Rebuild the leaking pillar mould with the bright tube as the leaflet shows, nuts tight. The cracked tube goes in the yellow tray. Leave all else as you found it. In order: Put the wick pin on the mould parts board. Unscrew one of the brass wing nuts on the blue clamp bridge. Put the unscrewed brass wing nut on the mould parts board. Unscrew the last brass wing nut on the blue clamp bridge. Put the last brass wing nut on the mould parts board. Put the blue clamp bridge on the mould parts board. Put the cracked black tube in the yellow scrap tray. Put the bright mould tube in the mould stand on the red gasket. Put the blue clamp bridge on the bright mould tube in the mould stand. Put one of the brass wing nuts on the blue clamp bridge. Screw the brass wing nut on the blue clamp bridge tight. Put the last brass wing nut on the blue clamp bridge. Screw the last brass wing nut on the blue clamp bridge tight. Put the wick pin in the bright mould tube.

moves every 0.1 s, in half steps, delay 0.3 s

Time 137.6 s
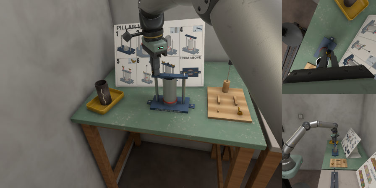C535 R504577396500600500477500597012e525503310

R500500500500616500500
R500500500500618500500
R500500500500590500500
R500500500500542500500
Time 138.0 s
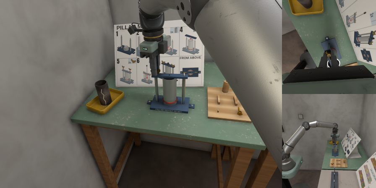C535 R504577396500600500562500579012e520504308

hold
hold
R500500500500500500531
hold
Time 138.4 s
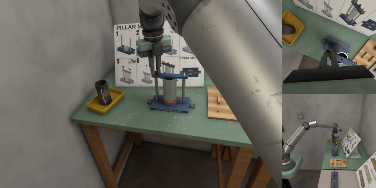C535 R504577396500600500596500527012e517505308

hold
hold
R500500500500492500500
R500500500501450499500
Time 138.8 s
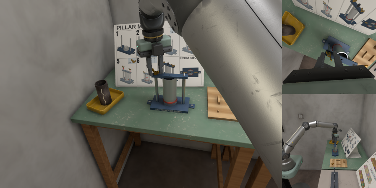C535 R504577396500600500596500527043e517505308

R500500500501406499500
R500500500500388500500
R500500500499384499500
R500500500500382500500
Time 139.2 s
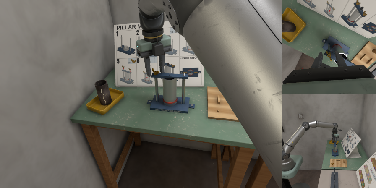C535 R504577396500600501591500542043e517504308

R500500500499382501500
R501500501500384500500
R499500501500384500500
R499498499500382500500
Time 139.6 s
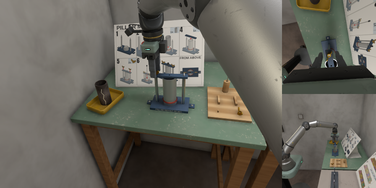C535 R504577396500600501525499597043e522503309

R500500500500382500500
R500500500500384500500
R500500500499384499500
R501500499499384499500
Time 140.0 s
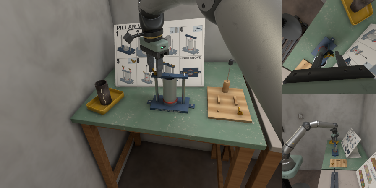C535 R504577397500600500440500580043e528502310

R500500500500392500460
R501500501500432500460
R500500500500476500478
hold
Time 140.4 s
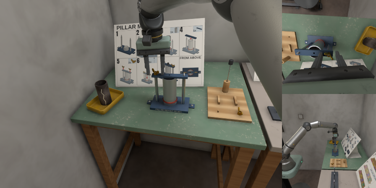C535 R504577396500600500400500503043e532502312

R500500500500508500500
R500500500500550500500
R500500500500592500500
R500500500500610500500
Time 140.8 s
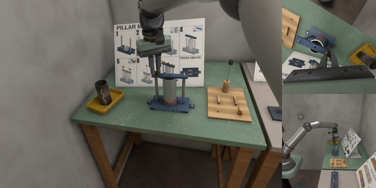C535 R504577396500600500404500473012e534502312

R500500500500614500500
R500500500500614500500
R500500500500608500500
R500500500500586500500
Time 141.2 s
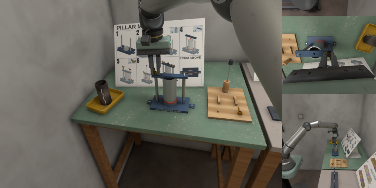C535 R504577396500600500405500530012e531502311

R500500500500562500500
R500500500500550500500
R500500500500548500500
R500500500500550500500
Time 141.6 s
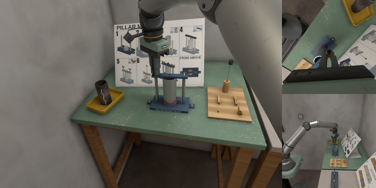C535 R504577396500600500453500588012e527503310

R500500500500550500500
R500500500500550500500
R500500500500550500500
R500500500500552500500
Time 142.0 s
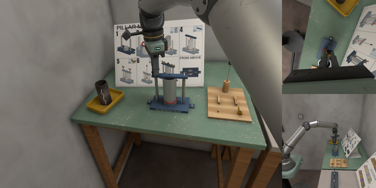C535 R504577396500600500489500599012e525503310

R500500500500550500500
R500500500500538500500
R500500500500526500500
R500500500500522500500
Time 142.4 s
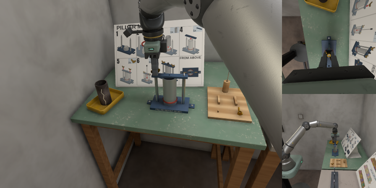C535 R504577396500600500524500597012e523503309

R500500500500522500500
R500500500500522500500
R500500500500500500500
hold
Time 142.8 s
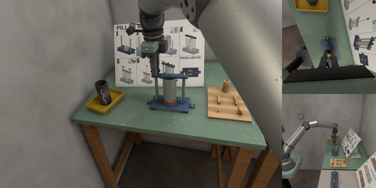C535 R504577396500600500543500590012e522503309

hold
hold
hold
R500500500500502500514
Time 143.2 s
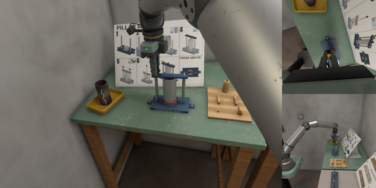C535 R504577396500600500545500589012e522503309

hold
hold
R500500500500500500500
hold
hold
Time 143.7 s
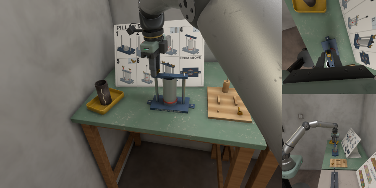C535 R504577396500600500545500589026e522503309

R500488500
R501472499
R507456496500498500500
R517450495500494500500
R542462484500482500500
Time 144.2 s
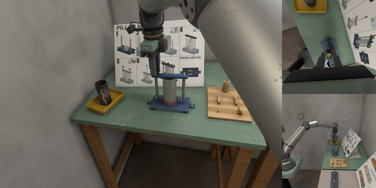C535 R504575396500600500545500589026e522503309

R566480472500468500500
R582498466500454500500
R589514465500446500500
R591524463500442500500
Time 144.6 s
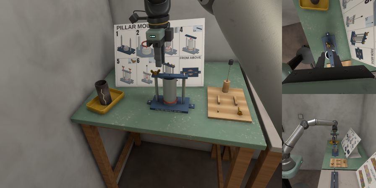C535 R511566394500600500536500593026e525499306

R591530463499442499500
R589536465499442499500
R588538466500442500500
R587540464500440500500
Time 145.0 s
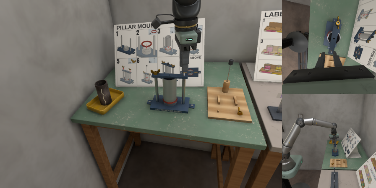C535 R530570386500600501495499600026e535490298

R585546466499440499500
R582550466499442499500
R581552467500442500500
R578556470500444500500
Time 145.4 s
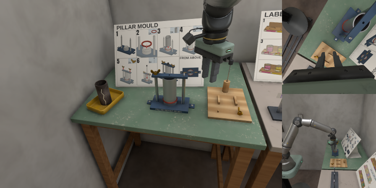C535 R550579378500600500452500588026e545485294

R571560471500448500500
R555558477500464500500
R538554485500480500500
R517542492
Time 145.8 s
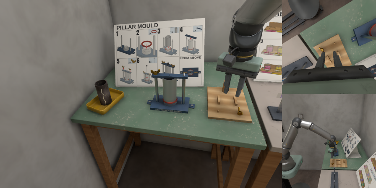C535 R568591371500600500419500559026e554485294

R506526497
R500512500
hold
hold
